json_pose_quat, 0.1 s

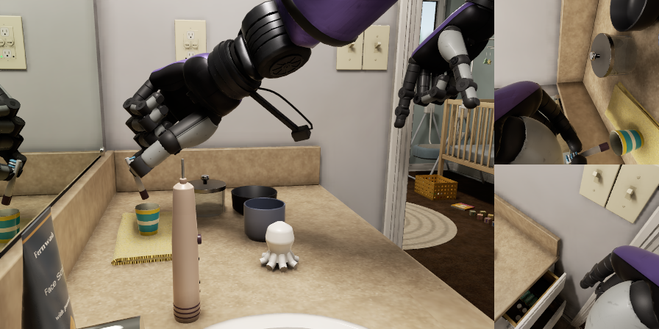R 339 -179 216, 24 36 -90, 24 -92 -31, 122, tips 26 -19 216, 27 183 217, 11 76 130, -17 70 116, -37 68 104. L 984 -47 128, 76 9 -65, -12 99 0, 0, tips 29 -64 195, 32 -98 198, 11 -78 113, -18 -74 101, -38 -72 91. Camera 894 695 290, -15 -97 -21, -99 15 0
{"right": {"position": [0.339, -0.179, 0.216], "rotation": [0.172, -0.970, -0.100, -0.140], "gripper": 0.122, "thumb": [0.026, -0.019, 0.216], "index": [0.027, 0.183, 0.217], "middle": [0.011, 0.076, 0.130], "ring": [-0.017, 0.070, 0.116], "little": [-0.037, 0.068, 0.104]}, "left": {"position": [0.984, -0.047, 0.128], "rotation": [0.420, -0.053, 0.906, 0.025], "gripper": 0.000, "thumb": [0.029, -0.064, 0.195], "index": [0.032, -0.098, 0.198], "middle": [0.011, -0.078, 0.113], "ring": [-0.018, -0.074, 0.101], "little": [-0.038, -0.072, 0.091]}}

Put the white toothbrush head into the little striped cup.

{"right": {"thumb": [0.026, -0.018, 0.216], "index": [0.027, 0.182, 0.217], "little": [-0.036, 0.068, 0.105]}, "left": {"position": [0.984, -0.047, 0.125], "gripper": 0.001, "thumb": [0.029, -0.067, 0.194], "index": [0.031, -0.094, 0.197], "ring": [-0.018, -0.075, 0.100], "little": [-0.037, -0.072, 0.092]}}
